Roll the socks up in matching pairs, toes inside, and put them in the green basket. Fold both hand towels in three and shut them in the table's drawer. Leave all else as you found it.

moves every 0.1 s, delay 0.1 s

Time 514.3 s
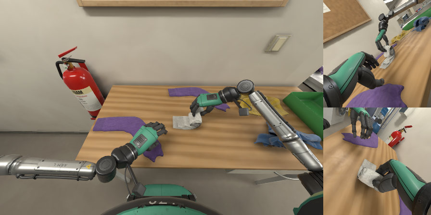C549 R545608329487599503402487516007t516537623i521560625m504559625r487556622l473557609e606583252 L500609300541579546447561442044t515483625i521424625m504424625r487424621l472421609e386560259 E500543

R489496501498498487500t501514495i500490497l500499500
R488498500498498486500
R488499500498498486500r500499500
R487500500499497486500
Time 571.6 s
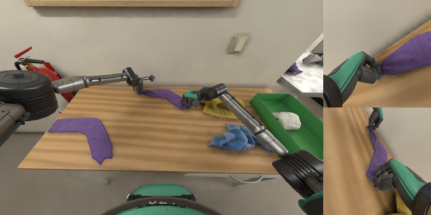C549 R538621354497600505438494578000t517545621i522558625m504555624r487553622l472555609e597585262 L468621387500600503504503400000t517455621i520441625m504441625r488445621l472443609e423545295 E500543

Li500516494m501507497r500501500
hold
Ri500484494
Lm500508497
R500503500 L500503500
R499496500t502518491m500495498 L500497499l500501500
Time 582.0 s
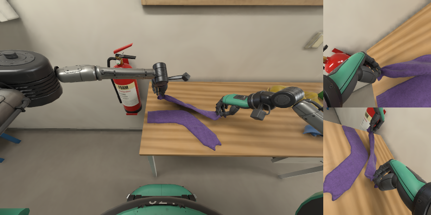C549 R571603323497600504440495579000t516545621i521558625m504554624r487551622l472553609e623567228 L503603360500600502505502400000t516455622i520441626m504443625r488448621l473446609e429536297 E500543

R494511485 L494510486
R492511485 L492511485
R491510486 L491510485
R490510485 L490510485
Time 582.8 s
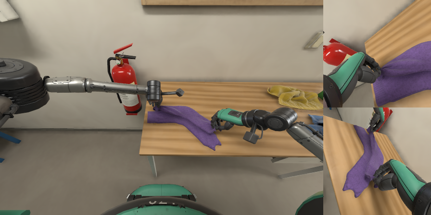C549 R565612311497600504440495580000t516545621i521558625m504554624r487551622l472553609e620570216 L497613348500600501505501400000t516455622i520441626m504443625r488448621l473446609e421538294 E500543

R492508484 L491508485
R492507485 L492508484
R492506486 L493508485
R493505487 L493507487
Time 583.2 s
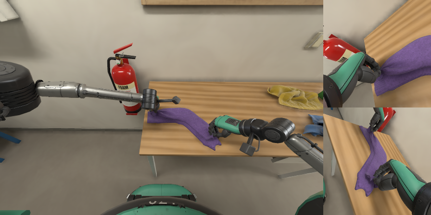C549 R561616304497600504440495580000t516545621i521558625m504554624r487551622l472553609e618572210 L493616341500600502504502400000t516455622i520441626m504443625r488448621l473446609e416539293 E500543

R494504490 L494505490
R496503493 L496504493
R498502496 L498502496
hold
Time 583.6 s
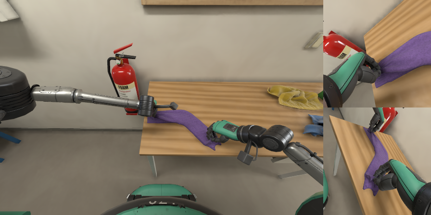C549 R559618300497600504440495580000t516545621i521558625m504554624r487551622l472553609e617573206 L491619337500600502504502400000t516455622i520441626m504443625r488448621l473446609e414540291 E500543

hold
R500499500
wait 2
R499496501499500499500 L501502500
R498491502498501498500 L501503501t501483492i500516494m501507497
R496489504496501497500 L500503501t501487495i501513495m501506498
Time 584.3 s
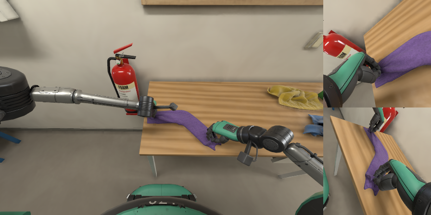C549 R559617300498600503440496580000t516545621i521558625m504554624r487551622l472553609e617572207 L491619336500600501504501400000t516455622i520441626m504443625r488448621l473446609e414540291 E500543

R495488506494501496500 L500503500t501489496i501512496m501505498
R494489509493500495500i499483494 Lt500494498i500510497m500504498r500498500l499499500
R493491511492500495500 L500502500500501500500t498503501i500504499m500501499r500495500l499495500
R493493512492500495500m500494497 Lt498511502i500499499m500497499r500491500l499491500
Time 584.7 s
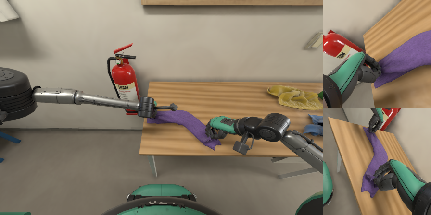C549 R557613302504600496441506580000t516545621i521558626m504554624r487551622l472553609e620571218 L491620337500600502504502400000t517455622i521441626m504442626r488448621l473446609e414541292 E500543

R492494512492501495500l501499500 Lt498510502i500499499m500498500r500494500l500494500
R492496511493501494500 L500501499t498514502i500494500m500494501r500493500l500493500
R491498512493500494500i498483493 Lt499510501i500495500m500497500r500497500l501497500
R491501512492500494500 Lt499513500i500491500m500493500r500494500l501494500
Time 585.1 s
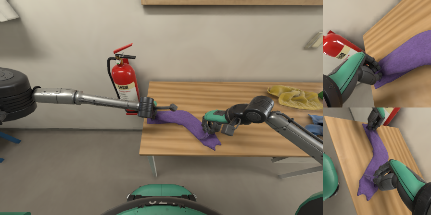C549 R554610306512598484442520579000t516545621i522558626m504554624r487551622l473553609e619573234 L491620337500600502503502400010t515465624i521440625m504440625r488439621l472437609e414541291 E500543

R491502512491500494500 Lt499508500i500495500m500496500r500498500l500498500
R491503512491500494500 Lt500510500i500491500m500491500r500494500l500494500
R491504511492500494500 Lt500508500i500492500m500492500
R492505510493500494500 Lt500509500i500491500m500490500r500494500l500494500
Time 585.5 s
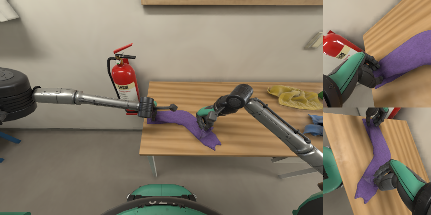C549 R551611311521593471445536575000t515545621i520558626m504554624r487551622l473552609e611579248 L491620337500600502503502400028t514476624i521432625m504433625r488434621l472432609e414541291 E500543

R493505509494500495500 Lt501509500i500492500m500491500r500494500l500494500
R494505508495500496500 Li500493500m500493500r500495500l500495500
R494506507495500496500 Lt501507499i500493500m500493500r500495500l500495500
R495507506496499497500 Lt500501500i500497500m500496500r500499500l500499500
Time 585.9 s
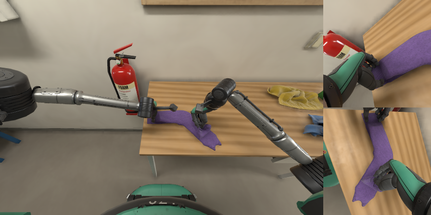C549 R548613314528588462448547571000t515545621i520558626m504554624r487551622l473552609e603582257 L491620337500600502503502400048t515485624i521422625m504422625r488426621l472424609e414541291 E500543

R496506505497499497500 Lt500490500i500504500m500502500r500502500l500502500
R497505504497500498500 Lt501479498i500511500m500507500
R498504503498501499500 Lt502472494i500515498m500509499
Lt501480495m500507499r500501500l500501500
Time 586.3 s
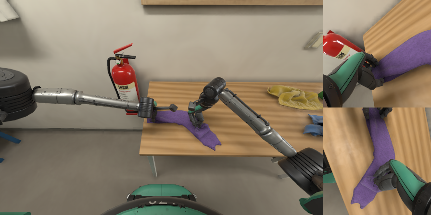C549 R546616317532585457450553568000t515545621i520558626m504554624r487551622l473552609e599582262 L491620336500600502503502400040t515478624i521424625m504422625r488427621l472425609e414541291 E500543

Lt500493499i500506500m500505500r500504500l500504500
Lt499504503i500501501r500505500l500505500
Lt499507503m500502501r500506500l500506500
Lt499506502m500502500r500505500l500505500
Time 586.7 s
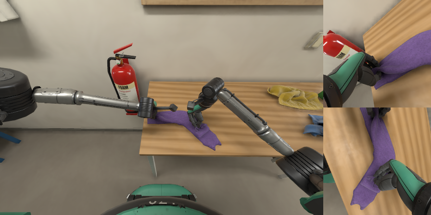C549 R546616317532584457450554568000t515545621i520558626m504554624r487551622l473552609e599582262 L491620337500600502503502400015t516462621i521434624m504430624r488430621l472428609e414541291 E500543

Lm500502500r500504500
Rr500499500 Lt500504502i500498501
Rt502515493i500486494m501496498r500501500l500501500 L500499499t500504502m500500501
Rt501503499i500493497m501500500r500504500l499505500 L500498499t500503501l500501500
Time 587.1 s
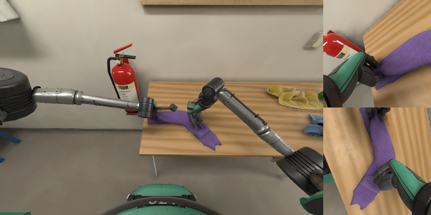C549 R546616317532584457450554568000t515545621i520558626m504554624r487551622l473552609e599582262 L491620337500600502503502400020t515468623i521434624m504432624r488436621l472433609e414541291 E500543

Rt500492502i501500499m500504501r500508500l500506500 L500496500t500501500i500500501m500501500r500501500l500502500
Rt499490503l500506500 L500494500501501500500i500501500r500502500
R500499500501499500500t499486503i500504500m499507501r500507500l500507500 L500493500
R500499500501499501500t500493501i500503500m500503500r500503500l500504500 L500493500l501501500
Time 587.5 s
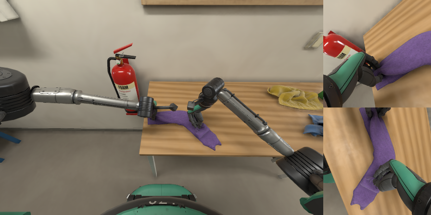C549 R546616317532584457450554568003t515539623i521557625m504557625r487557622l473558609e599582262 L491619336500600502502502400023t515471624i521433626m504432625r488437621l472435609e413541291 E500543

Rt500494500i500506500m500505500r500506500l500506500 L500493500500501500500
Rt500499500i500501500m500501500r500502500l500502500 L500493500t500504500i500499500r500494500l500495500e499493500
R499499501501500500500t500495500i500506500m500506500r500506500l500506500 L500493499501501500500t500509500i500493500m500494500r500488500l500490500
L500493499t500512500i500490500m500490500l500486500
